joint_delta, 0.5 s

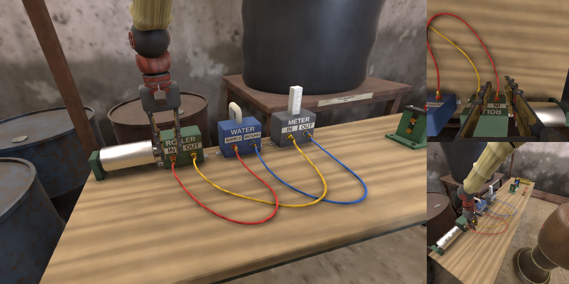R joints -22 43 29 68 1 39 17, 671 255 972, 1 1 -100, -8 100 1, 32. Torso joints 419. Base. Camera 133 233 1260, 87 -17 -47, -22 -97 -7

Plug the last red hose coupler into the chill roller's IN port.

R484409525586501486514534 B500500500
